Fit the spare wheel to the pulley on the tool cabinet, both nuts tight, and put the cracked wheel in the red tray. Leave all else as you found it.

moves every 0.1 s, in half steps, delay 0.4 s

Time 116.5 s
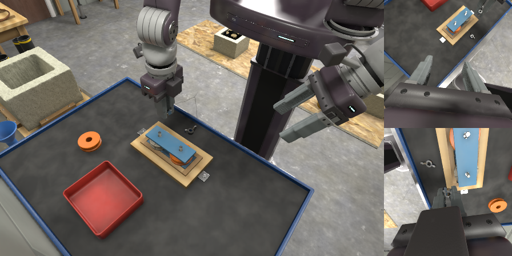C549 R484613362500600500423500436015e502501401 L544587328439579505508500600065e591484362

R505554513502606501500
R504554506500592500500
R503548503498572499500
R502538505498540499500
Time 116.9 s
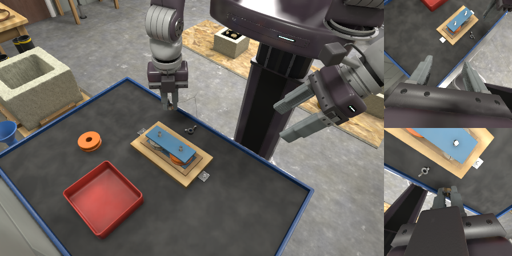C549 R486618369500600500401500514015e502502402 L544587328439579505508500600065e591484362

R502528505499514502500
hold
R501502503
hold
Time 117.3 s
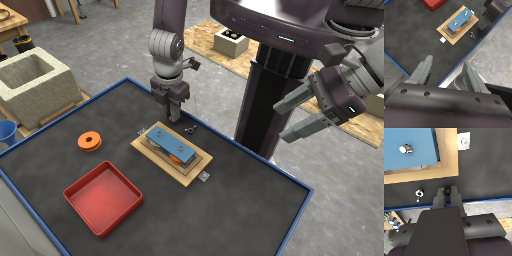C549 R486629370501600500422500563015e500510398 L544587328439579505508500600065e591484362

hold
R500498500500500500520
hold
R501498503
hold
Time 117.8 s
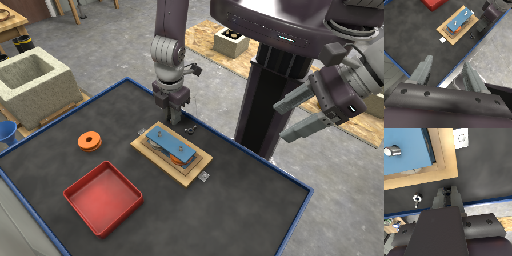C549 R486631370500600500423500564015e500512397 L544587328439579505508500600065e591484362

R501496503
R499480502
R499460502
R501444503499504497500
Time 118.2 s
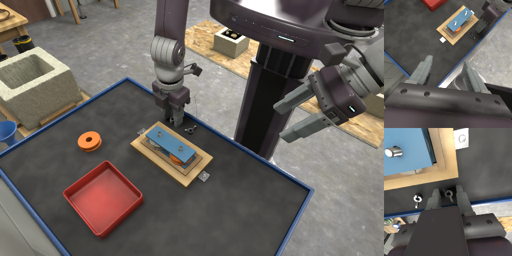C549 R486631370500600500423500564035e500512397 L544587328439579505508500600065e591484362

R498436504498510495504
R496442505498528490500
R491456505495548482506 L497500503498502499500
R486470507494566475500 L483506503498506499500
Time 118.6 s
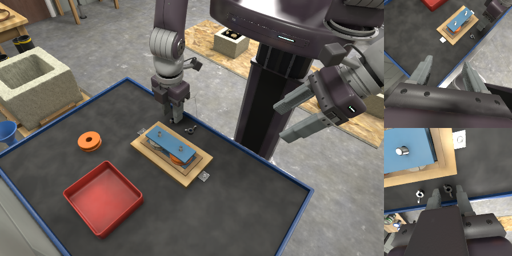C549 R486624370500600500424500565035e501505400 L544587328439579505508500600065e591484362

R483480508492576470505 L466512507500512500500
R484482506493580468500 L446520508500518500500
R482482505493580468506 L432526509500524500500
R482482505490582469500 L429530511500526500500
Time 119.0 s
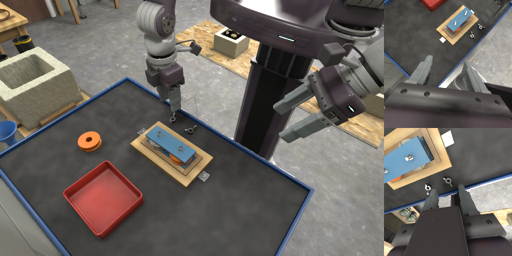C549 R484614371512599494450511586045e497499406 L543588328439579506510500600065e590484361

R480480504490580469505 L429530511498526499500
R480480504493580468500 L427528511497526501500
R479480503492580470505 L427528511499528502500
R479480503492580470500 L428530509500528500500
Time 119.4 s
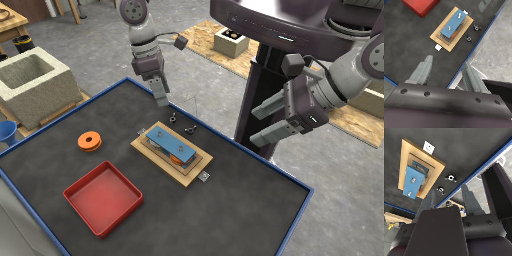C549 R480610371526593475513522597056e490498414 L529594330441579517526499596065e581490355

R476480504492580470505 L428530509498526499500
R476482504491578472500 L428528509499524502500
R478484505492570474500 L434528510499524502500
R482486505494554480500 L448522507499520502500
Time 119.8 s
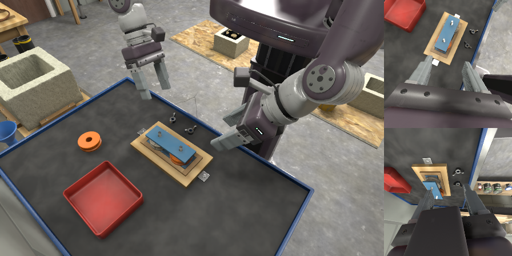C549 R475606372525584453571517568066e487497421 L513601331447580528546500589065e568499349

R488490503495536487500 L465514504499514502500
R497494503499518493500 L484506501
R502496501501506498503
hold
